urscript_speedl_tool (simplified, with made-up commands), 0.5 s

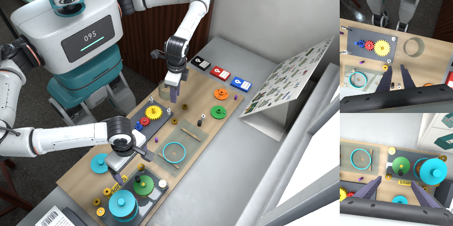R -126 803 318, 1 100 0, -62 0 -79, 106. L 23 792 629, -1 100 0, 31 0 95, 30. Base. Camera 909, 0 82 57, 100 0 0

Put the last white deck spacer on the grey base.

right: speedl(in_tool([0.000, 0.000, 0.000, 0.00, 0.00, 0.00]), a=5)
right: rq_move(44)
left: speedl(in_tool([-0.205, -0.014, 0.062, 0.00, -0.01, -1.23]), a=5)
left: rq_move(195)
set_base([0.000, 0.000, 0.000])
